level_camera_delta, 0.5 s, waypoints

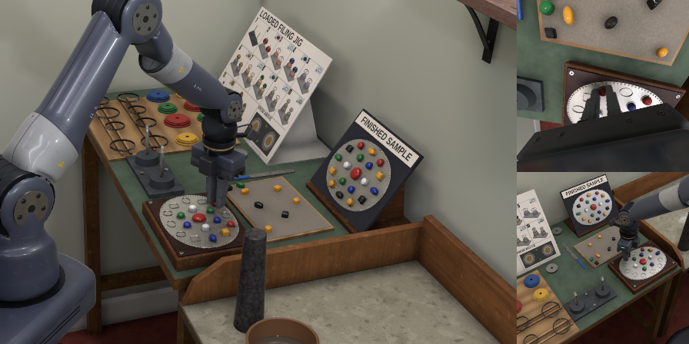R -28 919 1600, 0 100 0, 80 0 -60, 14. Camera 972, 3 47 88, 100 -7 0

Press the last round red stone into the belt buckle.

R499501500500500500515
